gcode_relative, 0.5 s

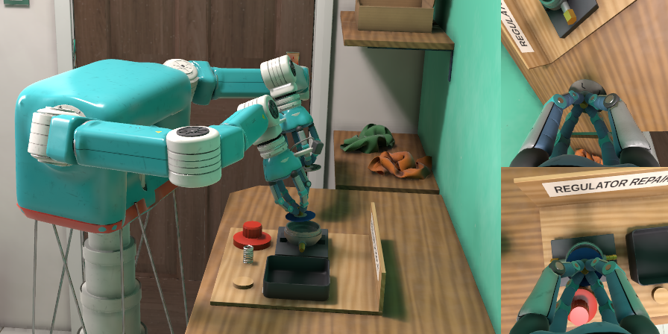R 471 -20 938, 43 6 -90, -52 -80 -30, 7, tips 0 -10 122, 11 0 123, 0 11 123, -10 0 123. L 425 187 974, 39 -9 -92, -81 -52 -29, 7, tips 0 10 123, 10 0 123, 0 -11 123, -10 0 123. Base. Camera 917 -1577 1560, -32 89 -32, 94 34 2

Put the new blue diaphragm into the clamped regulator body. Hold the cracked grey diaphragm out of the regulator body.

T1 G91 G1 X3.5 Y0.6 Z-26.9 A-0.1 B-1.2 C-0.1 S0.0
T2 G91 G1 X0.0 Y0.0 Z0.0 A0.0 B0.0 C0.0 S0.0
